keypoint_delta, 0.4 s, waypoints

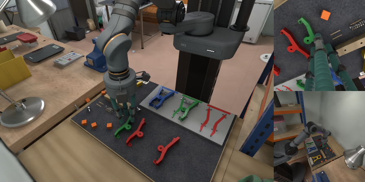R -71 481 412, 0 100 0, -92 0 39, 32. Base. Camera 529, -4 65 76, 100 7 0

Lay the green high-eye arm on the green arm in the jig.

R500519500500501500501501500 B500500500
